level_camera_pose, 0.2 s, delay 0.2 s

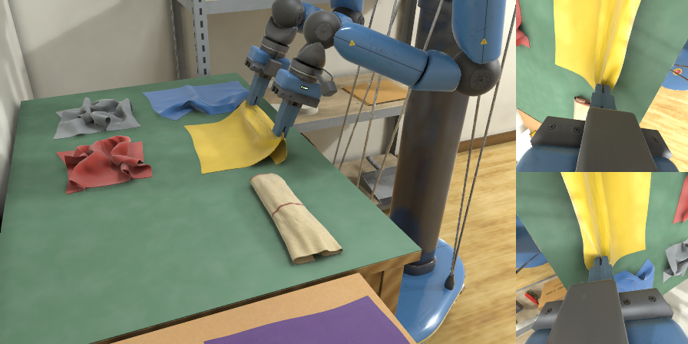R -18 444 1118, -38 92 -12, -87 -39 -29, 2. L 42 444 939, -37 92 -13, 87 39 29, 3. Base. Camera 1312, -1 50 86, 100 2 0
R495611529462592488413461471002 L510611485463592487587539529003 B500500500

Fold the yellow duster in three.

R500614531454588485417452473000 L515614486455588485583548528005
